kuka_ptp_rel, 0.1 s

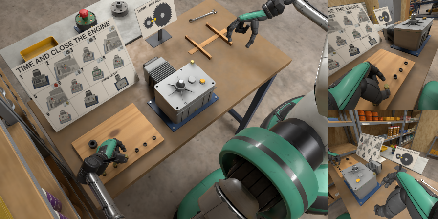R joints 9 56 -5 104 95 -70 -1, 427 -250 1107, -25 52 -82, 91 42 -1, 57, tips 15 11 124, 24 82 125, 6 83 126, -10 40 66, -22 39 59. L joints 2 61 -18 84 106 -55 -39, 393 344 930, -22 -37 -90, -87 50 1, 14, tips 15 -26 125, 15 -67 126, 7 -43 74, -10 -40 66, -22 -39 60. Torso joints 436. Base. Camera 5 471 1926, 39 -32 -87, -63 -78 0

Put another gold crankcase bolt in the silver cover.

R: GRIP(57.0)
L: PTP_REL {A1 -0.02, A2 -0.16, A3 -0.04, A4 -0.19, A5 -0.03, A6 0.03, A7 -0.20}
L: GRIP(13.5)
